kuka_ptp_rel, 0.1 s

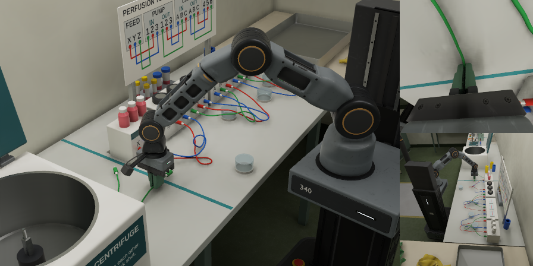R joints 54 52 84 0 43 120, 373 -425 23, 0 0 -100, 10 -99 0, 3. Torso joints 464. Base. Camera 1169 426 903, -65 -55 -53, -64 77 -2

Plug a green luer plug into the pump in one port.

PTP_REL {A1 -0.06, A2 0.25, A3 -0.10, A4 -0.01, A5 -0.15, A6 0.06}
GRIP(14.9)
